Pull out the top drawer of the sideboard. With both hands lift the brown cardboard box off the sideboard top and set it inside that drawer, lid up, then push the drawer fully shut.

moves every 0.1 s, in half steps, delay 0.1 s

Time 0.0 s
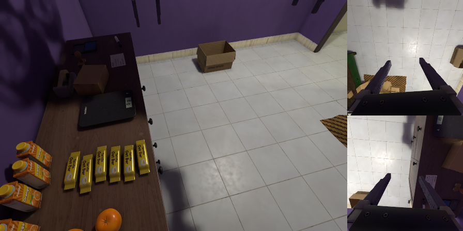C551 R470583446502600495403501477080e427516485 L622566434500600499463501593080e625507490

hold
R500504500 L500504500
R500512500e500512500 L500512500e500512500
R500524500e500526500 L500526500e500526500
R500538500e500538500 L500538500e500540500
R500548500e502546501 L500548500e500546500
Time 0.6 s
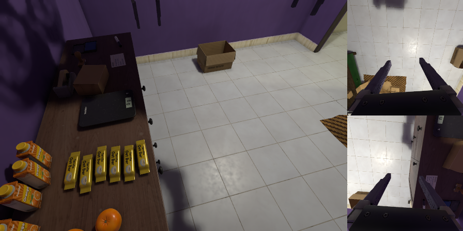C551 R470587446502600495403501477080e427521486 L622570434500600499463501593080e625511490

R500556500e502550501 L500554500e500548500
R500554500e502550501 L500554500e500550500
R500550500e500548500 L500548500e500548500
R500544500e500546500 L500544500e500546500
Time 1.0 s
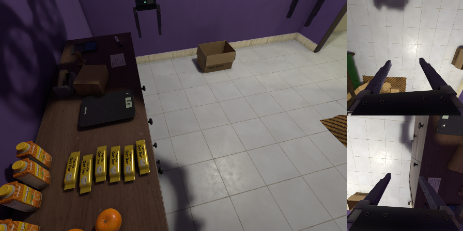C551 R470597446502600495403501477080e428531486 L622580434500600499463501593080e624521490

R500548500e500548500 L500548500e500548500
R500546500e500548500 L500548500e500548500
R500548500e500548500 L500548500e500548500
R500544500e500546500 L500544500e500546500
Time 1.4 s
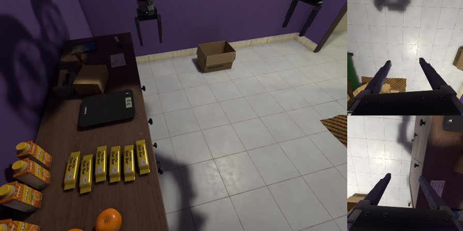C551 R470607446502600495403501477080e428540486 L622590434500600499463501593080e624530490

R500546500e500546500 L500546500e500546500
R500548500e500546500 L500548500e500546500
R500546500e500544500 L500546500e500544500
R500542500e500542500 L500540500e500542500
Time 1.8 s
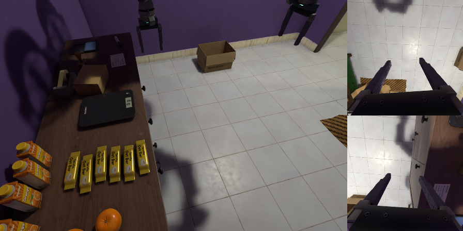C551 R470616446502600495403501477080e428549486 L622599434500600499463501593080e624540490

R500540500e500542500 L500540500e500542500
R500538500e498540499 L500538500e500542500
R500530500e496538498 L500532500e502538501
R500518500e496524498 L500518500e502526501
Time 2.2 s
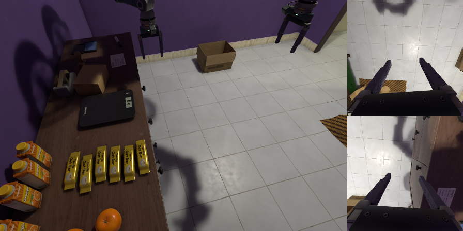C551 R470624446502600495403501477080e428557486 L622607434500600499463501593080e624548490

hold
hold
hold
hold
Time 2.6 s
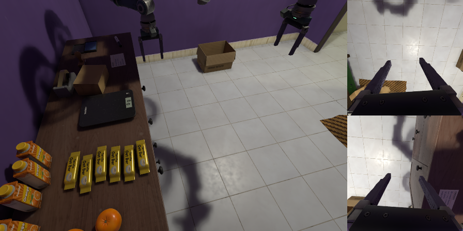C551 R470626446502600495403501477080e427559485 L622609434500600499463501593080e625549490

hold
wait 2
R502502496500504500500
R505504494500510500500e504506493
R507504490500514500500e506508489
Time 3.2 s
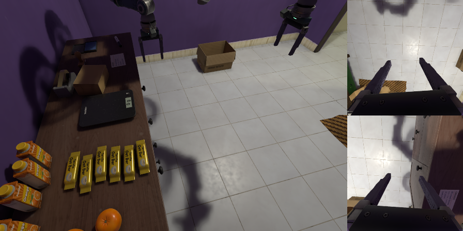C551 R471626446502600495402501480080e428559485 L622609434500600499463501593080e625549490

R508506488500520500500e507508486
R512506486501524498500e512512486
R516508481500528500500e516514477
R519506476502532501500e517514471
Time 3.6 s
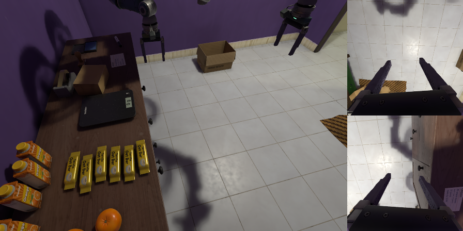C551 R473627443502600495400501496080e430561482 L622609434500600499463501593080e625549490

R521506473501536503500e520514465
R521504468499538502500e524512463
R523502465496540503500e526510459
R521500459495540504500e527506456
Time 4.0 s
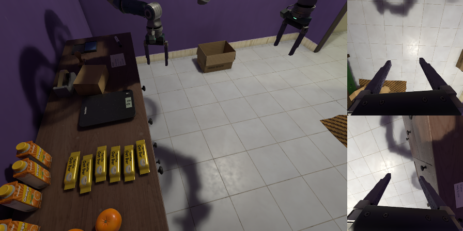C551 R477628437498600495402500522080e435564474 L622609434500600499463501593080e625549490

R522496453494542508500e530502450
R519490449491544509500e532496447
R517484446488544510500e530490446
R510480442485542512500e530482446
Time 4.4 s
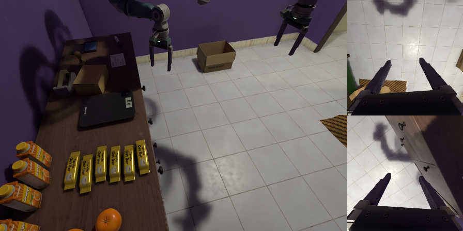C551 R481626427490599491413496550080e441564464 L622609434500600499463501593080e625549490

R505474437482542513500e532476447
R502466436477544513500e531472449
R496460433472544515500e530466450
R490454432469542516500e531462453
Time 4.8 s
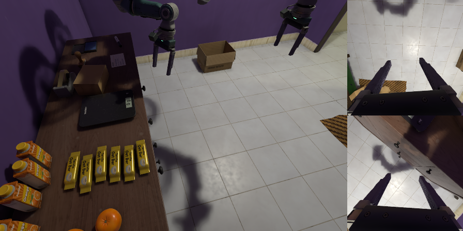C551 R482620414477595481432498573080e447558453 L622609434500600499463501593080e625549490

R487448430468540515500e528458458
R483444433467538512500e526458464
R480442438467536512500e523458469
R477440443468534510500e521458473
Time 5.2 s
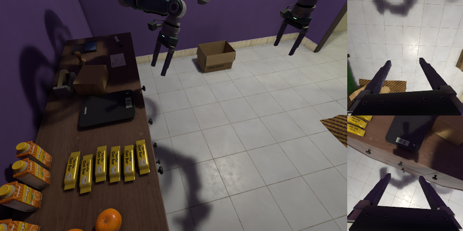C551 R478609401461587469454511588080e453550445 L622609434500600499463501593080e625549490

R479442449469530509500e519458476
R480446456471526508500e514464482
R483452464474520507500e511472488
R485458472479516505500e506476492
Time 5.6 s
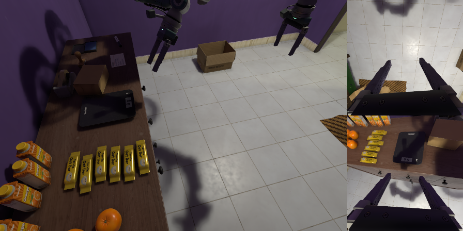C551 R474598392450577460469527591080e456543442 L622609434500600499463501593080e625549490

R488468480485512503500e505480494
R491482486489508503500e505486496
R497492494495504502500e504496497
hold
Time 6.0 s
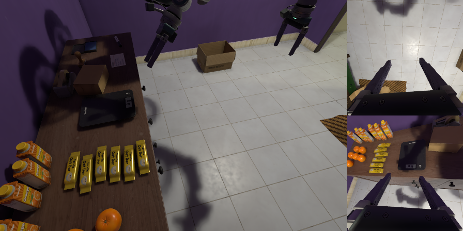C551 R472594389446573457475534590080e457540441 L622609434500600499463501593080e625549490

hold
hold
L500502500
R500506500 L500506500
R500516500e500516500 L500516500e500514500
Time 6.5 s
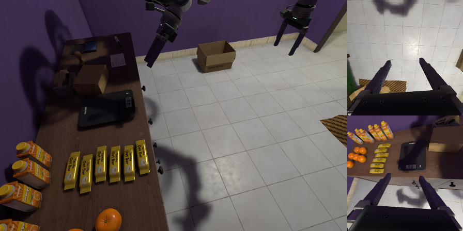C551 R472594389446573458475534591080e457540441 L622609434500600499463501593080e625550490

R500528500e500528500 L500526500e500526500
R500536500e500538500 L500536500e500538500
R500542500e500542500 L500542500e500542500
R500552500e500548500 L500552500e500546500
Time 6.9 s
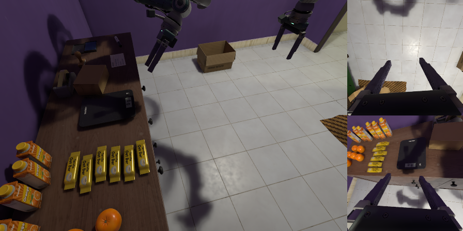C551 R472601389446573458475534591080e457547441 L622616434500600499463501593080e624556490

R500558500e502552501 L500556500e498550499
R500552500e500548500 L500552500e498548499
R502544501e500544500 L498546499e500544500
R500542500e500544500 L500542500e500544500
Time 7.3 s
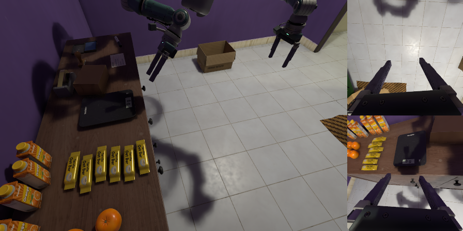C551 R472611389446573458475534591080e457556441 L622627434500600499463501593080e624566490

R500542500e500542500 L500540500e500542500
R500540500e500540500 L500540500e500542500
R500542500e500542500 L500542500e500542500
R500544500e500542500 L500544500e500542500
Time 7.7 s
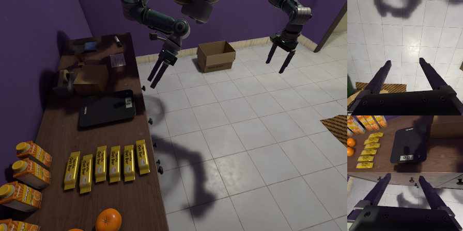C551 R473620389446573457475534591080e457565441 L622635434500600499463501593080e624574490

R500544500e500542500 L500544500e500542500
R500540500e500542500 L500540500e500542500
R500540500e500542500 L500540500e500542500
R500540500e500542500 L500540500e500540500
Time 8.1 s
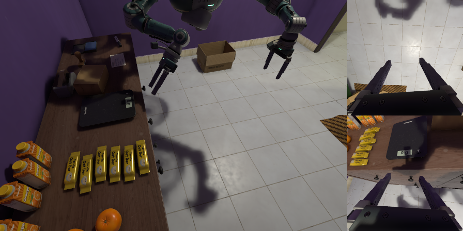C551 R472628389446573458475534591080e457573441 L622643434500600499463501593080e624583490

R500540500e500540500 L500540500e500540500
R500540500e500540500 L500540500e500540500
R500540500e500540500 L500540500e500540500
R500542500e500540500 L500542500e500540500
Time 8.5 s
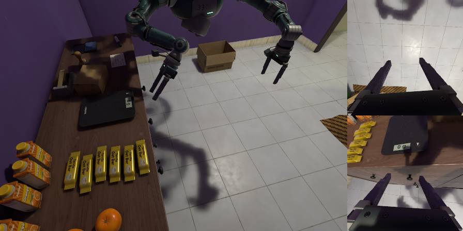C551 R472636389446573458475534591080e457582441 L622652434500600499463501593080e624591490

R500538500e500538500 L500538500e500538500
R500536500e500538500 L500538500e500538500
R500536500e500538500 L500536500e500538500
R500538500e500538500 L500538500e500538500
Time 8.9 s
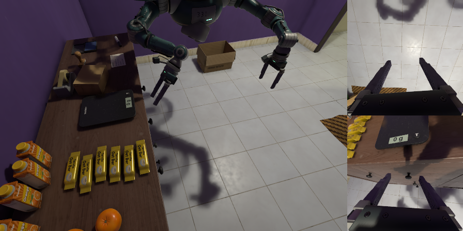C551 R472644389446573458475534591080e457589441 L622659434500600499463501593080e624598490

R500538500e500538500 L500536500e500538500
R500538500e500538500 L500538500e500538500
R500538500e500538500 L500538500e500538500
R500536500e500536500 L500536500e502538501
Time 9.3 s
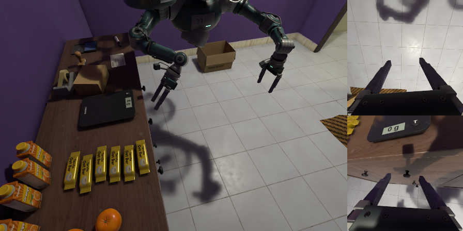C551 R472651389446573458475534591080e457597441 L622667434500600499463501593080e624606490

R500532500e498536499 L500532500e503538499
R500524500e498532499 L500524500e503532499
R500516500 L500516500e502520501
R500506500
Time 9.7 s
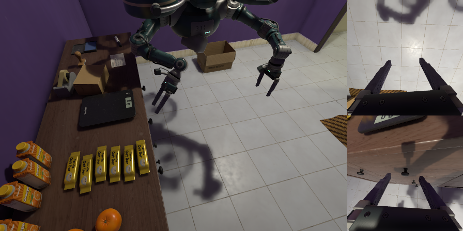C551 R472657389446573457475534591080e457603441 L622672434499600499463501593080e625612490

hold
hold
hold
R488518492500500500467
R475536483
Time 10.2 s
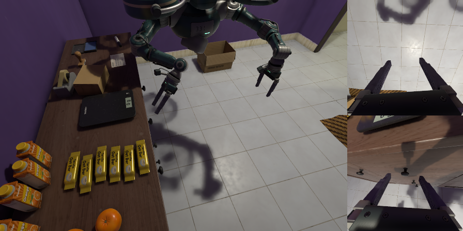C551 R472658388446573457475534591080e457603441 L622672434500600499463501593080e625612490

R467546476502500501500
R467546476
R473538477501500498500
R478532482
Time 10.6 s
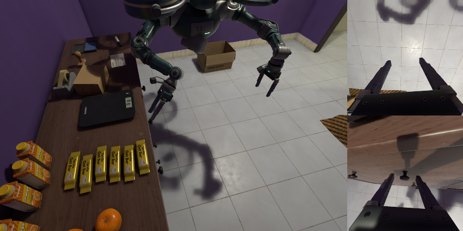C551 R466666384446573459475533591052e456607442 L622672434500600499463501593080e625612490

R482526486
R485524490
R490514493
hold
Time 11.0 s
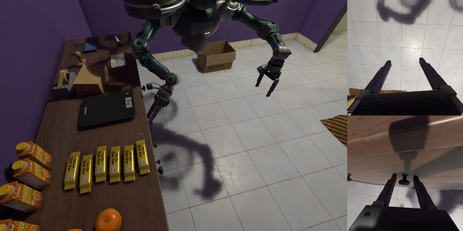C551 R463671381446573459475533591047e457608442 L622672434500600499463501593080e625612490

hold
R498500499500500500473
hold
hold
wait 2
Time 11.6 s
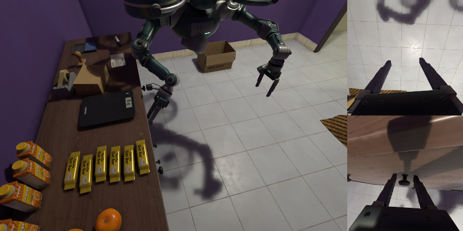C551 R463671381446574459475533591039e457608442 L622672434500600499463501593080e625612490

hold
hold
hold
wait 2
R507508499
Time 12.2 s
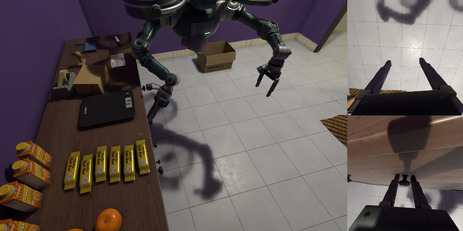C551 R463671381446574459476533591031e457608442 L622672434500600499463501593080e625612490

R516514499
R528516503
R540518505
R556518509
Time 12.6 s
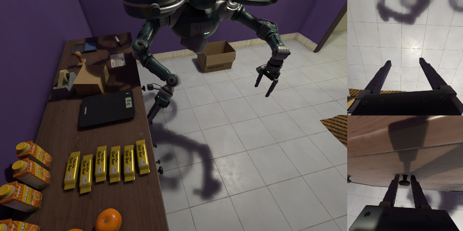C551 R463670381443571459476533591031e459609441 L620673434499600499463501593080e625612490

R574518514
R595518517
R604518520
R607518519502494488500
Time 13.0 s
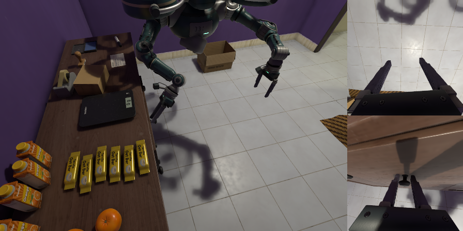C551 R471670383442570459476533591031e466611440 L620673434499600499463501593080e625612490

R603520519
R603520519500492487500
R605520518499492484500
R607520519498492483500
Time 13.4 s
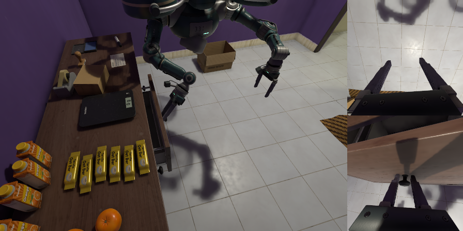C551 R484670386443571458476534591031e474612439 L620673434499600499463501593080e625612490

R609520520498492483500
R607520519497492485500
R607520519497492485500
R605520518496490482500
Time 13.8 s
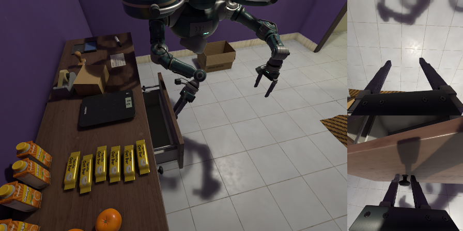C551 R497670390445571457476536590031e483613439 L620673434499600499463501593080e625612490

R606520517496490482500
R606520517496490482500
R606520517496490482500
R606522517494490481500
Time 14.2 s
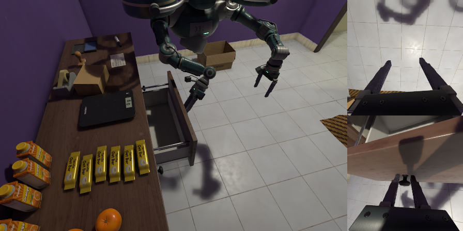C551 R510670393447572454477539589031e493614441 L620673434499600499463501593080e625612490

R606522517495490479500
R607522515495488479500
R607522515495488479500
R601522514495488479500
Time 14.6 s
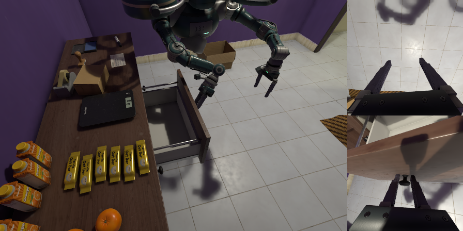C551 R523670396451572451477543587030e504614445 L620673434499600499463501593080e625612490

R593522512495488479500
R581522508
R511500501501500498500
R499500497502500501500
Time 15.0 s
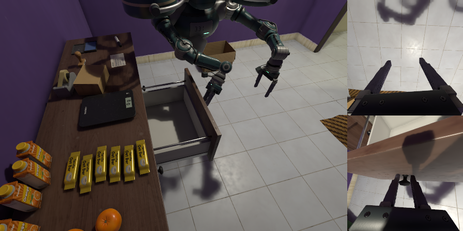C551 R531670398454572449477546586030e510614448 L621673434499600499463501593080e625612490

hold
hold
hold
hold
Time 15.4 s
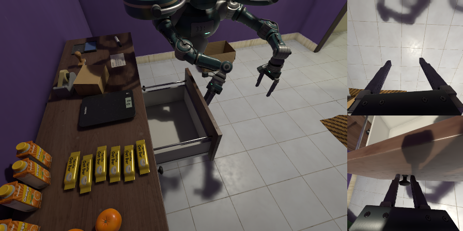C551 R531670399453573450478545586029e508614447 L622672434500600499463501593080e625612490

hold
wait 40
R498502495
R503504495
R507504495
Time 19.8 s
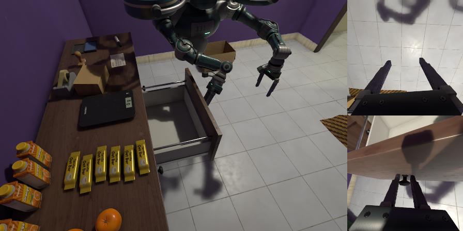C551 R531670399453573450478545586029e509614448 L622672434500600499463501593080e625612490

R511504497
R517504498
R521504499
R527504500
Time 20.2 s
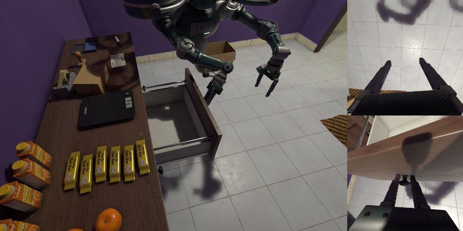C551 R531670399451572450478545587029e512613450 L621672434499600499463501593080e625612490

R531504500
R537504503
R540502505
R542502506
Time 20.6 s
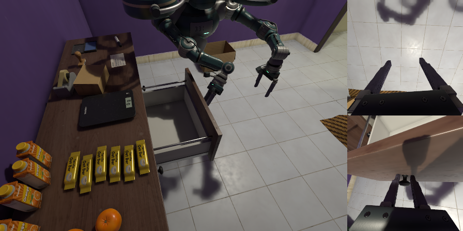C551 R531670399449570451478545587029e515613452 L620673434499600499463501593080e625612490

hold
hold
hold
hold
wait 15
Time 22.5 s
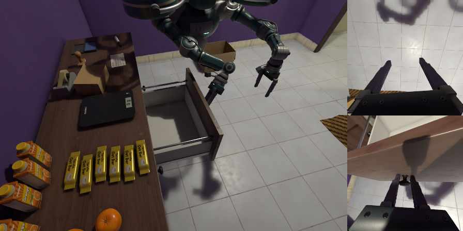C551 R532670399449571451478545587028e516613452 L620673434499600499463501593080e625612490

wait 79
R532502503
hold
R530502502
R516502499
R506502497501494494537
R504502497
hold
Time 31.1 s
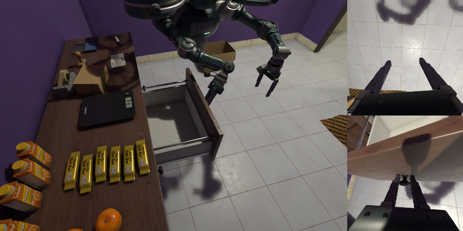C551 R532670399451572450478545587028e512613449 L622672434499600499463501593080e625612490

hold
hold
hold
hold
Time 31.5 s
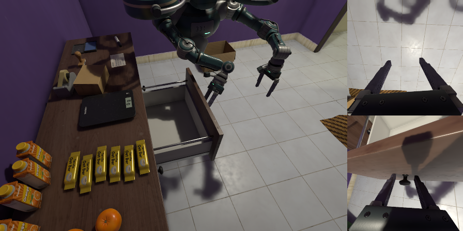C551 R533670399452572450477545586061e511614449 L622672434500600499463501593080e625612490

hold
R502496501
R511486510503496499500
R520476517505494496500
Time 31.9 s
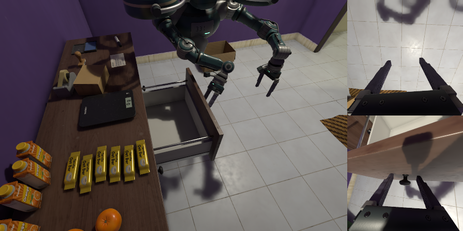C551 R534669399453573450476545586065e511613449 L622672434500600499463501593080e625612490

R528464519505492494500 L496500498499500502500
R530460516506490492500 L488496496495502506500
R524460501507488490500 L478490491490504515500
R516460486508488488460 L470486489486504522500
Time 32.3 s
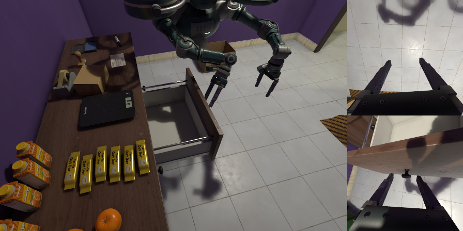C551 R539662402461577450473542586065e509609446 L620671433495600496464502593080e625612491

R511452474510486485460 L458484485482506527500
R506442471512482481460 L454480485481506528500
R499430470512478477500 L449476485481506528500
R495420470511476474500 L447474484483506529500
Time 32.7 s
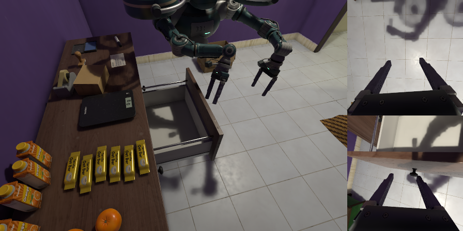C551 R541651397477585452468540586056e501603440 L611667431476596484467507594080e627613496

R487418469511474474460 L447474486483508529500
R480424469509474473460 L448474487486508527500
R471430469506474471462 L450474488487506525500
R465438468504474471500 L450474488489506521500
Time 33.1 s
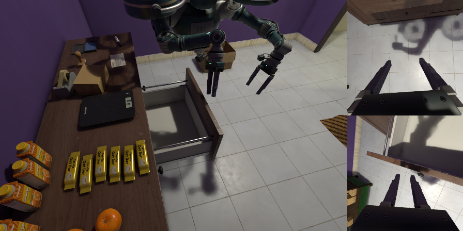C551 R537635391502590456460541582020e486597436 L601662428458588476470512595080e627615497

R458444467501472471500 L450476488490508520500
R454450467497472471500 L452476489493508519500
R449456467494474472500 L452476489493506519500
R445464467491474473500 L454474490494506517500
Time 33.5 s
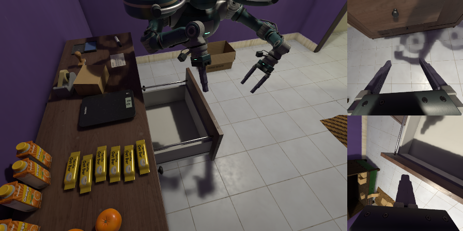C551 R528624384528586458454551573000e468597437 L591657425446580473473514595080e626616497

R440470469489474474500 L451474490494508517500
R434474471484474474500 L452474489493508514500
R432478471482476475500 L450474488494506512500
R426484473477478475500 L449474489495506513500
